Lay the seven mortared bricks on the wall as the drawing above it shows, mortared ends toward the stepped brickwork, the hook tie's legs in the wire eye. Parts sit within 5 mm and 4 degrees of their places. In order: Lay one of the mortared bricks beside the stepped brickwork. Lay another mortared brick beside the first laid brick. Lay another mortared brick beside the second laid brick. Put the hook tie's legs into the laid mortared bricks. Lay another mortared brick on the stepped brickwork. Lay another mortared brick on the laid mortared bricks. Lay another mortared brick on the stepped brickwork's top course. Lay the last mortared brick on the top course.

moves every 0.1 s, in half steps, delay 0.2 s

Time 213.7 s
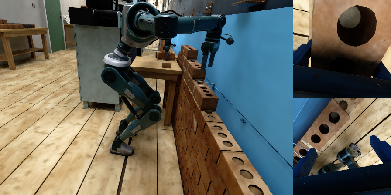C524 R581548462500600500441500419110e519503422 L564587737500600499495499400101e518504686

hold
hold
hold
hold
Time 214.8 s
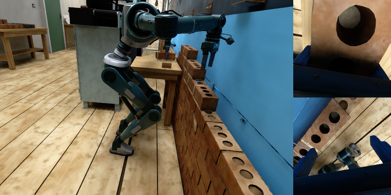C524 R581548462500600500441500419110e519503422 L564586731500599487495487401085e518504686

L494462426464504503500
L493458423467506501500
L491452423473508502500
L492450419478510502500
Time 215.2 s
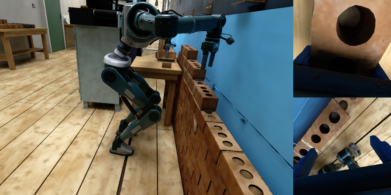C524 R581548462500600500441500419110e519503422 L562582715497593462493462408085e515503686

L493454413487514501500
L492458410494516500500
L493456406498520499500
Re499500502 L492454404499522497500e457498499
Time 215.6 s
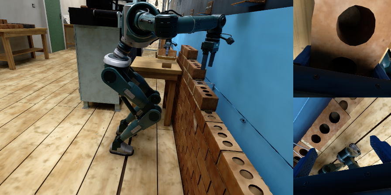C524 R581548462500600500441500419110e519503422 L560575697491588454485453413085e505499688

L494454400499524497500
L493454397498526499500
L495454396498530499500
L496454394498532499500
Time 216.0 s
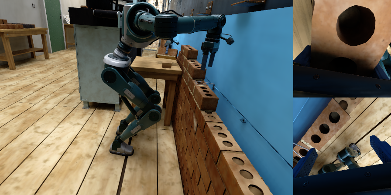C524 R581548462500600500441500419110e519503422 L558569675483588456469453417085e497498688

L497456393498534499500
L497456393498534499500
L499456393498534499500
L501456394498536499500
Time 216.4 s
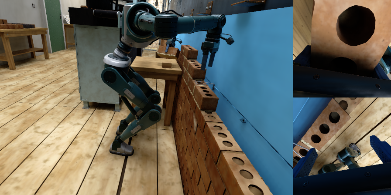C524 R581548462500600500441500419110e519503422 L556563652473588461450453427085e500498688

L501458392498536499500
L501460392498536499500
L503460393500536500500e598504484
L505460394500538500500e607498477
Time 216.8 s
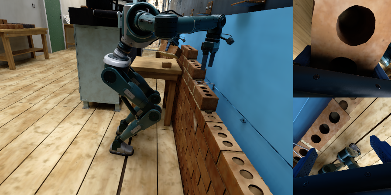C524 R581548462500600500441500419110e519503422 L555557630464588470432453443085e514500687

L505460394498536499500e612494464
L504462396498536499500e613494452
L505464398498536499500e616492440
L507466399498534499500e610490429
